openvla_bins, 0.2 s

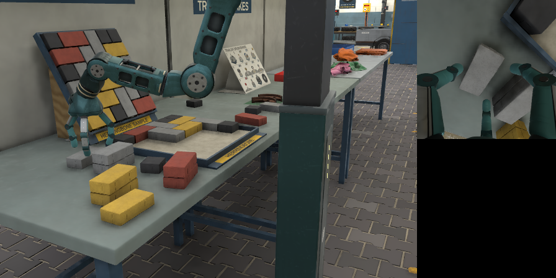R -348 17 1199, 3 95 30, 92 9 -38, 98, tips 0 -57 152, 50 29 152, -50 29 152. Base. Camera 414, -2 -96 -29

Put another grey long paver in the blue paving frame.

127 129 128 128 127 128 169 128 128 128 128 128 128 128 128 128 128 128 128
